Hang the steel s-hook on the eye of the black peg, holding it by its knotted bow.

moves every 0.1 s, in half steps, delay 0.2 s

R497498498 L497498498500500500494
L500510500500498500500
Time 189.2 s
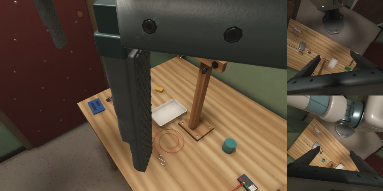C544 R515541264500600500405500531128e570492203 L474544326500600500405500530128e391493334

L508528503500494500486
L517556508500488500500
L528582513500484500489
L535604517500480500500e531534526
L540618520500478500489e537538528
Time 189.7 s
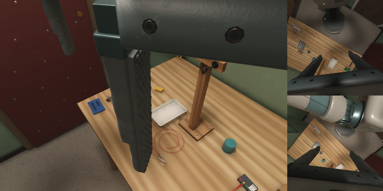C544 R515541264500600500405500531128e570492203 L476551327500600500403500526102e393495336

L541626522501478498500e541542529
L543630520501476498489e544548531
L543632520501476498500e547552531
L541634522501476498489e551554529
L541634522501478498500e554558528
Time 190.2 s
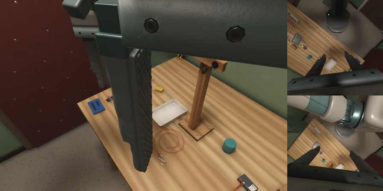C544 R515541264500600500405499531128e570492203 L485576331499600500401499510080e401504341

L541634522501478498489e553560526
L541634519500478497500e557564524
L539634517500476497489
L538636516501476498500
L537636518501476498489
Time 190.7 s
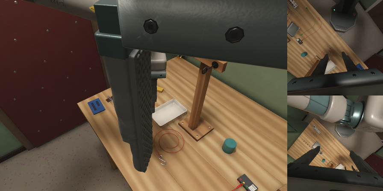C544 R515541264500600500405500531128e570492203 L494603336500600499400500494047e412515346

L535636517501476498500e559576515
L533636515501476498492e559578512
L531636516501476498500e556580510
L529636515501476498500e554584508
L526638512501476498500e554588506
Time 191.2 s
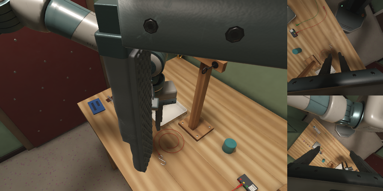C544 R515541264500600500405500531128e570492203 L501630339499600500403499478028e424530349

L522638511501476498500e549592505
L518634509501476498500e544588501
L514622508501476498500
L509602504501480498500
L506578502501484498500
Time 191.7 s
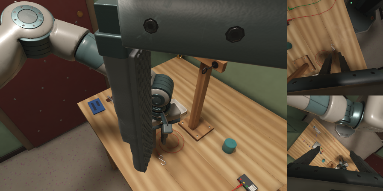C544 R515541264500600500405500531128e570491203 L506658342499600499408499462028e433547350

L502552501501490498500
L500528500
hold
hold
hold
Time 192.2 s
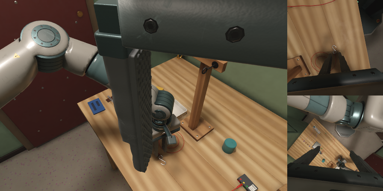C544 R515541264500600500405500531128e570491203 L507669342500600500411500455028e436555350

hold
hold
hold
L495496496
hold
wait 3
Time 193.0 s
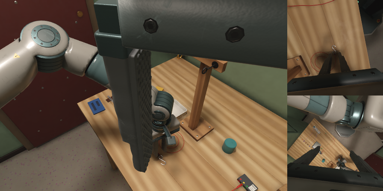C544 R515541264500600500405499531128e570491203 L507669342500600500411500455028e436555350

L499516504500504500500
L501536508502510501500e503544502
L502550507e501568506
L502550504
L499542502
L497530500
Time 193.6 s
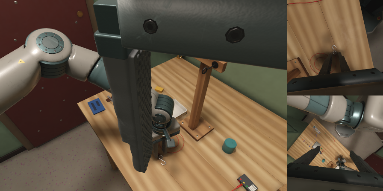C544 R515541264500600500405499531128e570492203 L508675343499600500409499459028e436562351

L498518499
L498510499
hold
hold
hold
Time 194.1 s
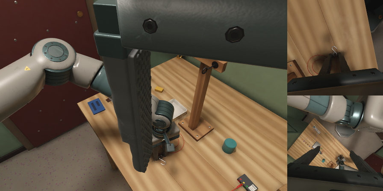C544 R515541264500600500405500531128e570492203 L508680343499600500409500459028e436566351

L497498498500500500472
hold
hold
L498498499
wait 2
Le505496496
Le510486493
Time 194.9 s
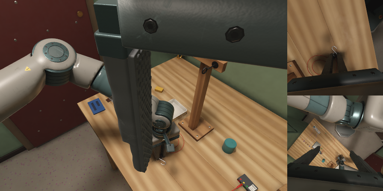C544 R515541264500600500405500531128e570492203 L508680343499600500409499459017e436566350

Le521470486
L498496499e519464485
L498484499500498497500e517462488
L498470499498496493500e500460497
L501452498492490487500e477458510
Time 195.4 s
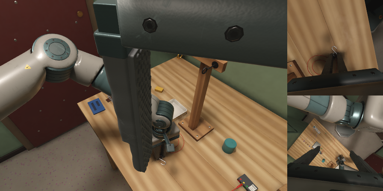C544 R515541264500600500405500531128e570492203 L508679343500600500409500459017e439561348

L504442498490484480500e453460522
L510434500486478472500e433466532
L513434500483474467500e422474536
L514434501481470463500
L516438502479470461500
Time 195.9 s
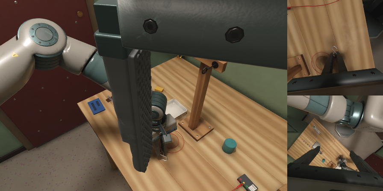C544 R515541264500600500405499531128e570492203 L509669343514599495415509449017e431552352

L516440502479470461500
L518440503479470461500
L516440505480468460500
L518440506480468460500
L518442506482470461500
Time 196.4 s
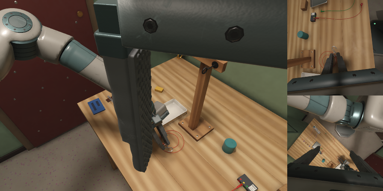C544 R515541264499600500405499531128e570492203 L513657344540591488432521430017e415549358

L518444506481470463500e454480508
L515450507483474467500e476468499
L513456502485478471500e508440483
L512460501485480473500e550408460
L512456504485478471500e561406453
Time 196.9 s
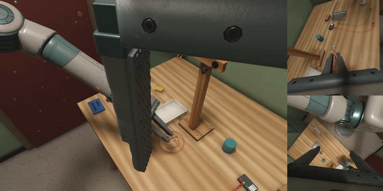C544 R515541264500600500405500531128e570492202 L517647346564576488453526416017e407543359

L514448511483472467500e538436466
L513444515483468462500e498480493
L514440521483468462500e469512514
L513442520482468461500e451536528
L514442518482468461500e441556535
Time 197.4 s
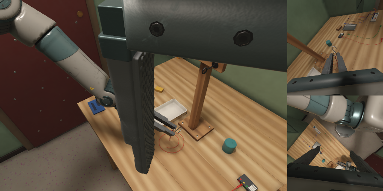C544 R515541264499600500405499531128e570492203 L520638348580559493474524406017e413531353

L515442517482468461500e437568537
L515442517482468461500e434580538
L512440517482470461500e436592534
L511442518482470461500e435602533
L508440519482470461500
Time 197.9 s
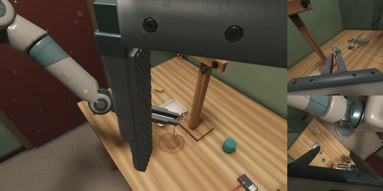C544 R515541264499600500405499531128e571492203 L524626351593536506501514401017e402542360

L508440519480468460500
L509440517480468460500
L508440516482468461500
L508440516482468461500
L505440516483468459500
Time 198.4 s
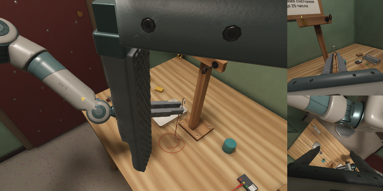C544 R515541264500600500405499531128e571492203 L526615355596513523523498403017e395558364

L503440515483470459500e521570499
L501440516482470461500
L501438516480470460500
L499440514482468461500
L499442512482470464500
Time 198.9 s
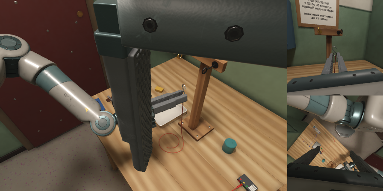C544 R515541264500600500405500531128e571492203 L527604359590493542540478411017e398570364

L497448510485474466500
L497456508488480473500e532534491
L495466506492484481500
L496476502
hold
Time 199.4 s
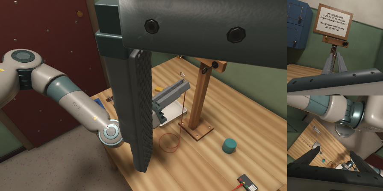C544 R515541264500600500405499531128e570492203 L527594361579480558548460422017e405579362

L496494499500498497500
hold
hold
hold
hold
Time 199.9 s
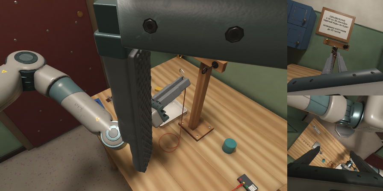C544 R515541264500600500405500531128e570492203 L527593361577479560549458423017e406580362

hold
hold
hold
hold
hold
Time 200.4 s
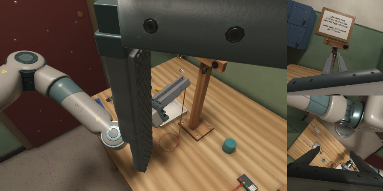C544 R515541264500600500405500531128e570492203 L527593361577479560549458423017e406580362

hold
L514494495
L530488493497502500500
L546482490
L551480489
L547478485e547486488
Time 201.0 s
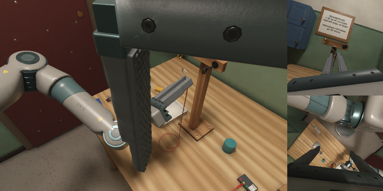C544 R515541264500600500405500531128e570492203 L531592361577480560548458423017e409580361

L538478483
L526480479
L517484481
L512488481
L509494482
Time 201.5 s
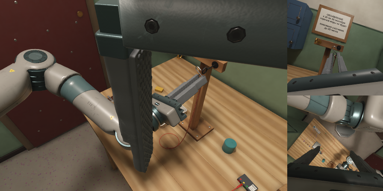C544 R515541264500600500405500531128e570492203 L539588358578480560548457423017e417578359

L507500485502500501500
L507504488505498504500
L504506491513498510500
L502508494522496514500
L498508499530494520500
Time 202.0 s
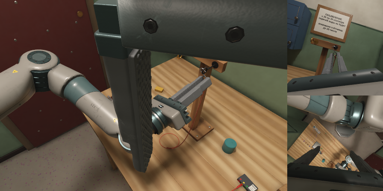C544 R515541264500600500405500531128e570492203 L541588355578480560549460423017e420578358

L495508504533492525500
L492506507538492529500e508454499
L491504508537492528500e508450499
L492502507527494521500
hold
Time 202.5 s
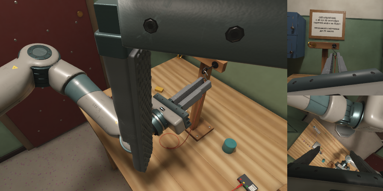C544 R515541264500600500405500531128e570491203 L541590356578479559557487419017e422571357

L496498502506498505500
hold
hold
hold
L497498498500500500529
hold
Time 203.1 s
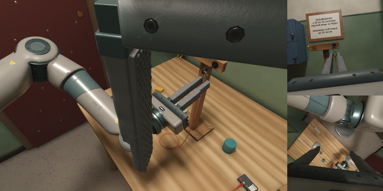C544 R515541264500600500405499531128e570491203 L541591357578480559559496419017e422568357

hold
hold
L494498495
L486498489
L470502480
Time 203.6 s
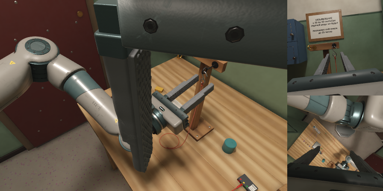C544 R515541264500600500405500531128e570491203 L540591357578480559559496419046e422568357

L454506468
L440512457
L429518448e478516509
L426522446
L430526449
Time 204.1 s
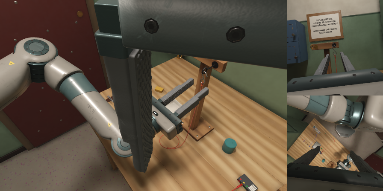C544 R515541264499600500405499531128e570491203 L534592351579480559559496419046e419570358

L440526457
L453522466
L467516477
hold
L490502493
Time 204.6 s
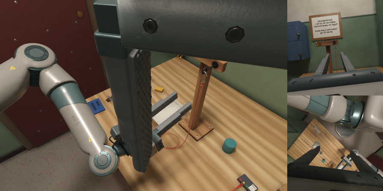C544 R515541264500600500405499531128e570492203 L522597343579480558559496419046e416575359

hold
hold
hold
hold
hold
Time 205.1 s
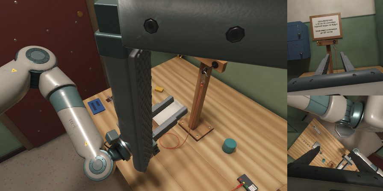C544 R515541264500600500405499531128e570492203 L520598342578480559559496419046e416576359

hold
hold
hold
hold
hold
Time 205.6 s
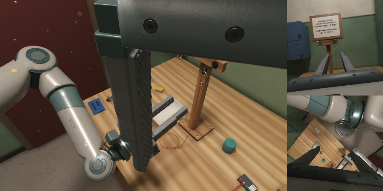C544 R515541264500600500405500531128e570492203 L520598342578480559559496419046e416576359

done
